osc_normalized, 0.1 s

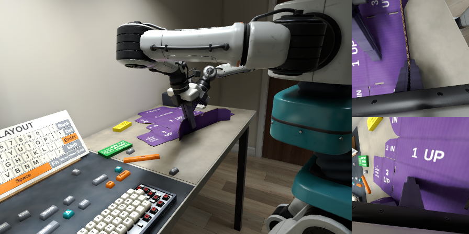R 553 25 16, 5 66 -75, -2 -75 -66, 0. L 461 69 34, -1 -31 -95, -100 5 -1, 3. Base. Camera -109 683 367, 69 -64 -33, -69 -72 -4

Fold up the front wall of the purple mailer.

[0.000, 0.000, 0.000, 0.000, 0.000, 0.000, 1.00, 0.000, 0.000, 0.000, 0.000, 0.000, 0.000, 1.00, 0.000, 0.000, 0.000]
